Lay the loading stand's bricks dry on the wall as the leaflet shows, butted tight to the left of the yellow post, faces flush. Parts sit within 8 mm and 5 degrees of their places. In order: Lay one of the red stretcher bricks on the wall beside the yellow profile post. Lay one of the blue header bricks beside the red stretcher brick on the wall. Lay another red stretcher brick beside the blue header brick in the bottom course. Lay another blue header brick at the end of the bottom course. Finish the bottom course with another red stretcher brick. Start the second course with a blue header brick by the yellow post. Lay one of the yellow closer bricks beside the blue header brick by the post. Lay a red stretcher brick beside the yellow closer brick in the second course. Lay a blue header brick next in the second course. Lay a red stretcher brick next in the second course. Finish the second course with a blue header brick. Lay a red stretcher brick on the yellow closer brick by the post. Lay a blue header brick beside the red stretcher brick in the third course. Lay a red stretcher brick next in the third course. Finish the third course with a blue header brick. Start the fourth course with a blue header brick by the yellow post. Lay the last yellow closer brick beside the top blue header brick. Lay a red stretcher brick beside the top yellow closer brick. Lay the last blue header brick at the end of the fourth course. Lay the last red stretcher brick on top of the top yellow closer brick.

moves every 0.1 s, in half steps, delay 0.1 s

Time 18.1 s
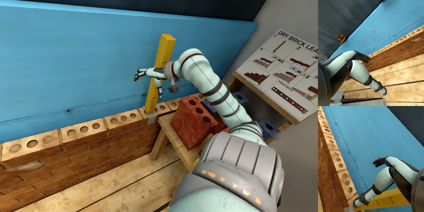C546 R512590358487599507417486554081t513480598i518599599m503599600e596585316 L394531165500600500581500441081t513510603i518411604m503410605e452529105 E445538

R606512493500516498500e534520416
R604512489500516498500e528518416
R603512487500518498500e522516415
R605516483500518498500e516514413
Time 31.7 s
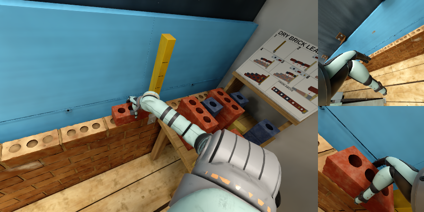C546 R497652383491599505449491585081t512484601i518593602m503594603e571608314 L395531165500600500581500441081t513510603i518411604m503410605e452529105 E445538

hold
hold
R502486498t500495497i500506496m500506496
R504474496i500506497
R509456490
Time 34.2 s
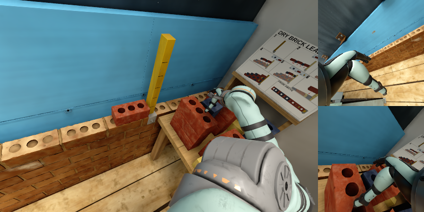C546 R585602369485595526540482590081t512480598i518600598m503600599e610590273 L394531165500600500581500441081t513510603i518411604m503410605e451529105 E445538

R605492485504534506500
R605496483504534506500
R605498479504534506500
R605500479502532506500
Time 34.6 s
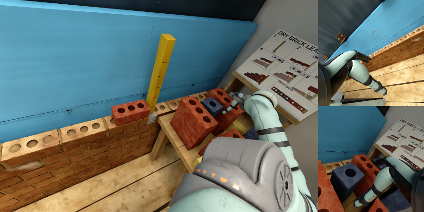C546 R609601367487594532562483576081t512480598i518600598m503600599e610589266 L394531165500600500581500441081t513510603i518411604m503410605e451529105 E445538

R607504479502530504500
R605506477502528504500
R603508475502526504500
R603508475504526504500e498502500
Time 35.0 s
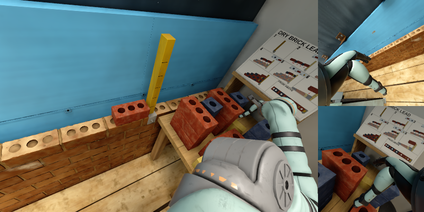C546 R632602363490593536578485561081t512480598i518600598m503600599e610588263 L394531165500600500581500441081t513510603i518411604m503410605e451529105 E445538

R603510473502524504500e500500504
R603512473502520502500
R599512475502516502500
R585514478500510500500
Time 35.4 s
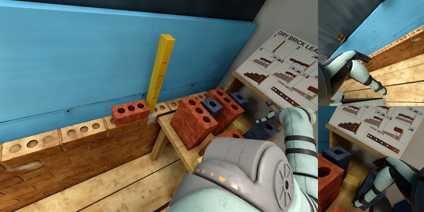C546 R655605359493592539587487547081t512480598i518600598m503600599e611587263 L394531166500600500581500441081t513510603i518411604m503410605e451529105 E445538

R567514483500504498500
R543514488
R524512493
R510508498
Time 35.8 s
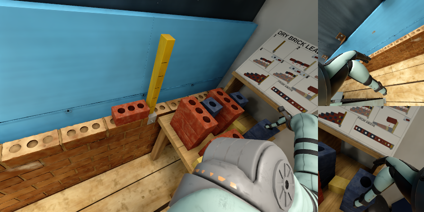C546 R668608356494592539588487545081t512480598i518600598m503600599e612584265 L394531166500600500581500441081t513510603i518411604m503410605e451529105 E445538

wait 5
R500498500
hold
hold
R500506500
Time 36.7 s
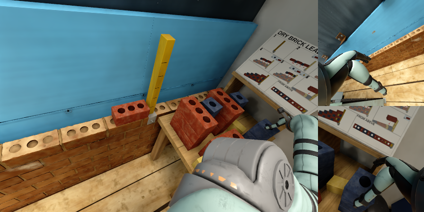C546 R668609356494592539589486545081t512480598i518600598m503600599e612585266 L394531166500600500581500441081t513510603i518411604m503410605e451529105 E445538

R500516500
R500530500500502502500
R500542500
R500542500
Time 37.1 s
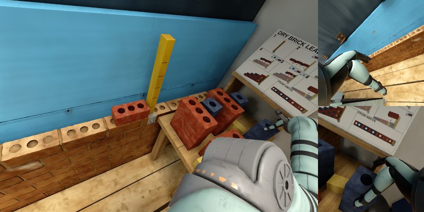C546 R668613356494592539589487544081t512480598i518600598m503600599e611587266 L394531166500600500581500441081t513510603i518411604m503410605e451529105 E445538

R500536500
R500524500
R500514500
hold
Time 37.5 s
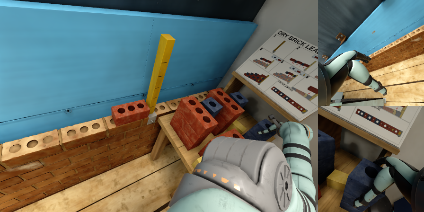C546 R668621356494592539589487544081t512480598i518600598m503600599e609590267 L394531166500600500581500441081t513510603i518411604m503410605e451529105 E445538

R500500498i500499500
Rt500502501i500496502m500498502
Rt500505503m500495503
Ri500498501m500495503
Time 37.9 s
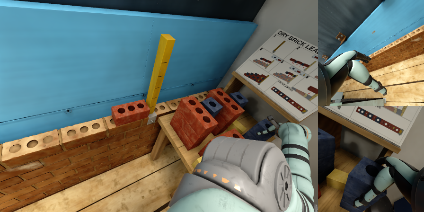C546 R668623356494592539589487544081t512480598i518599598m503599600e609590267 L394531166500600500581500441081t513510603i518411604m503410605e451529105 E445538

Rm500495503
Rm500495503
Rm500495503
Rt500500499i499496502m500499500
Rt500510502i499489504m500495500
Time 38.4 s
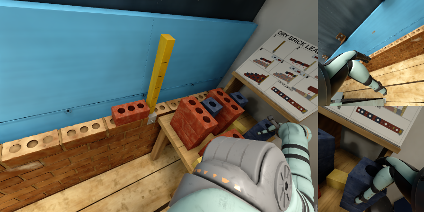C546 R668622356494592539589487544081t512485601i518599599m503594604e609590267 L394531166500600500581500441081t513510603i518411604m503410605e451529105 E445538

Rt501524505i499481506m500490501
Rt502535504i499474506m500486502
Ri499477505m500488501
Rt501529500i499476505m500486502
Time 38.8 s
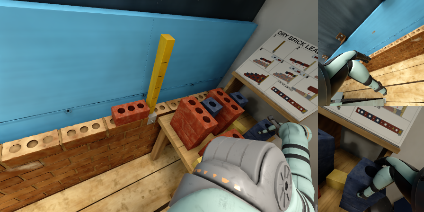C546 R668622356494592539589487544081t513496604i518592601m503590604e609590267 L394531166500600500581500441081t513510603i518411604m503410605e451529105 E445538

hold
hold
R500502500
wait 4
Rt500531500
hold
hold
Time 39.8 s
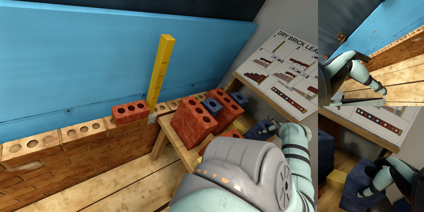C546 R668622356494592540589487544081t513495604i518591602m503589605e609590267 L394532166500600500581500441081t513510603i518411604m503410605e452529105 E445538

R498496502498498502500
R494484502
R480462503
R464438502e503492484
R442424501500496500500
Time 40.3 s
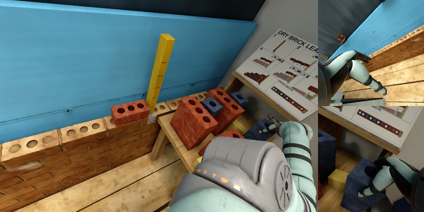C546 R666620356493592539589488544081t511496604i518591602m502589605e609590265 L394531166500600500581500441081t513510603i518411604m503410605e451529105 E445538

R424416500500490500500
R412422504500486500500
R406434509500486502500
R403446513500484502500
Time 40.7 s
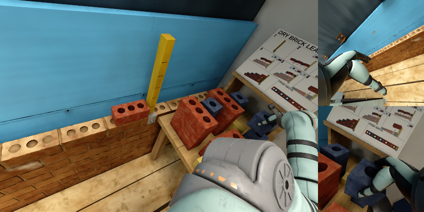C546 R651605356492592538586488550081t511496604i518591602m502589605e610587260 L394531165500600500581500441081t513510603i518411604m503410605e451529105 E445538

R401454515502480500500
R397464519502480500500e500502504
R395470521500480502500e503502512
R395476525500478502500t503530500m502486501
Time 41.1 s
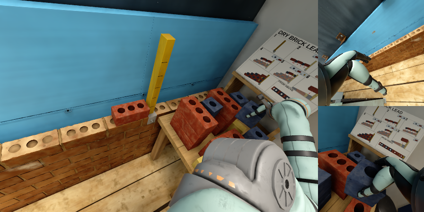C546 R628597358487592537579487560081t511496604i518591602m502589605e611586258 L394531165500600500581500441081t513510603i518411604m503410605e451529105 E445538

R397480527500476500500
R397484527500474500500
R395488527500474502500
R395490529502474502500e500508546
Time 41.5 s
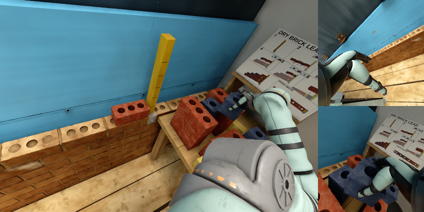C546 R605595363481592533568488573081t512496604i518591602m503589605e612585263 L394531165500600500581500441081t513510603i518411604m503410605e451529105 E445538

R395490531502474500500
R395492529500474500500
R397494527500474502500
R399496523500472502500
